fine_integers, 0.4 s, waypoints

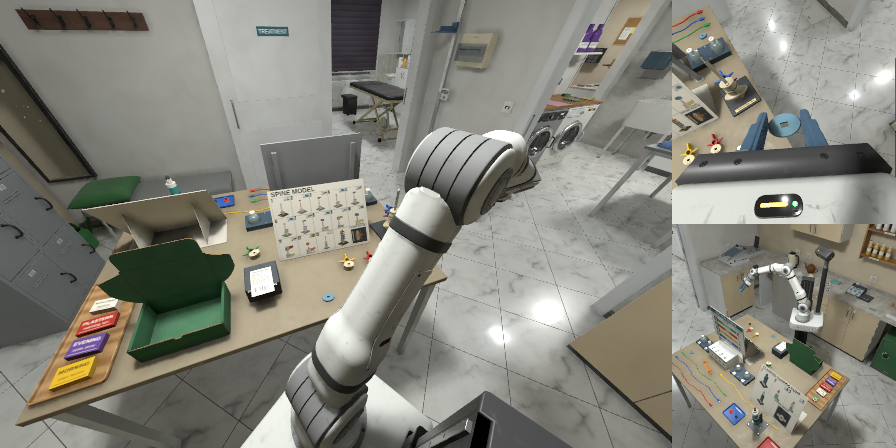R 10 -678 336, 34 -58 -74, -86 -51 1, 43. Base. Head -52 39. Camera -24 83 743, 47 -61 -63, -79 -61 0
1036,-67759,33595,22945,-12990,8788,4339,0,0,0,-9098,6865

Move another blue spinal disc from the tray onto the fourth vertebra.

16326,-72012,33023,24560,-10854,9569,3360,-20,0,0,-9121,6867
